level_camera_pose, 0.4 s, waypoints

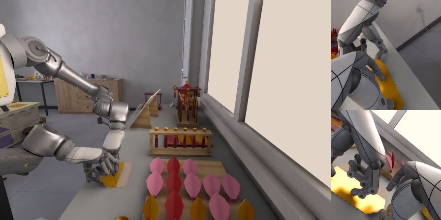R -196 385 498, 34 94 2, 94 -34 7, 27, tips 15 21 122, 17 80 124, 7 47 80, -11 44 72. L -210 407 590, 0 100 -1, 1 1 100, 26, tips 15 -21 122, 16 -81 123, 7 -47 80, -11 -43 71. Base. Camera 412, 1 27 96, 100 -2 0
R451596375534594502594466507027t500500500i500500500m500500500r500500500 L447602397500600499501501600026t500500500i500500500m500500500r500500500 B500500500

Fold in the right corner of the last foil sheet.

R448597374529596502595471507026t501502500m500500499r500501499 L447603398500600500501500600029t500500501i500499502
